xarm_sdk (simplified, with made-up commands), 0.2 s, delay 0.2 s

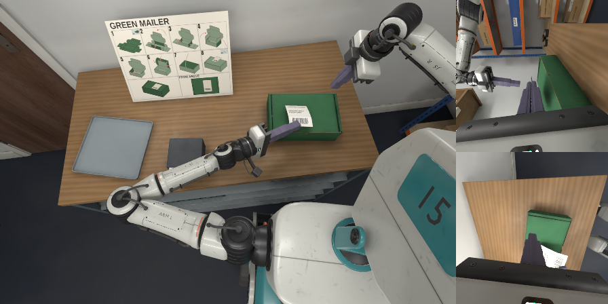R 554 -27 181, 13 15 -98, -99 -7 -14, 0. L 420 90 129, 54 -83 -12, -16 4 -99, 0. Base. Camera 46 234 819, 35 9 -93, 11 -99 -5
right.set_servo_cartesian([554.1, -26.6, 181.0, -172.0, 7.8, -85.1])
right.set_gripper_position(0)
left.set_servo_cartesian([420.0, 89.5, 129.4, -96.8, -6.5, -146.0])
left.set_gripper_position(2)
base.move(0.0, 0.0, 0.0)

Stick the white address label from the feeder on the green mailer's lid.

right.set_servo_cartesian([554.1, -26.9, 180.9, -171.9, 7.9, -85.1])
left.set_servo_cartesian([453.7, 42.4, 131.6, -96.8, -6.8, -146.0])
left.set_gripper_position(0)
